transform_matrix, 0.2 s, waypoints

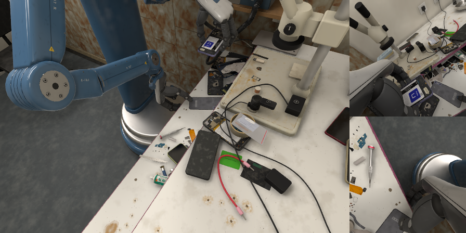R 362 -155 4, 75 40 -53, -47 -25 -85, 45, tips 21 34 177, 33 100 178, 9 100 178, -14 57 93, -30 55 84. L 416 -4 256, 0 0 -100, -100 0 0, 70, tips 21 -20 177, 33 -112 178, 9 -111 177, -14 -60 80, -31 -60 72. Camera 739 -696 797, -38 46 -80, 83 54 -9
right matrix: 0.470 -0.468 0.748 0.362 -0.883 -0.248 0.399 -0.155 -0.002 -0.848 -0.530 0.004; gripper: 0.045; thumb: 0.021 0.034 0.177; index: 0.033 0.100 0.178; middle: 0.009 0.100 0.178; ring: -0.014 0.057 0.093; little: -0.030 0.055 0.084
left matrix: 0.000 -1.000 -0.001 0.416 -1.000 0.000 0.002 -0.004 -0.002 0.001 -1.000 0.256; gripper: 0.070; thumb: 0.021 -0.020 0.177; index: 0.033 -0.112 0.178; middle: 0.009 -0.111 0.177; ring: -0.014 -0.060 0.080; little: -0.031 -0.060 0.072

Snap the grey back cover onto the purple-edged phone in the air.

right matrix: 0.470 -0.472 0.746 0.395 -0.883 -0.257 0.393 -0.138 0.006 -0.843 -0.537 -0.002; thumb: 0.021 0.034 0.176; index: 0.033 0.099 0.178; ring: -0.014 0.057 0.094
left matrix: -0.001 -1.000 -0.001 0.417 -1.000 0.001 0.001 -0.004 -0.001 0.001 -1.000 0.257; gripper: 0.055; thumb: 0.023 -0.052 0.171; index: 0.032 -0.095 0.176; middle: 0.008 -0.095 0.173; ring: -0.015 -0.060 0.079; little: -0.030 -0.059 0.072
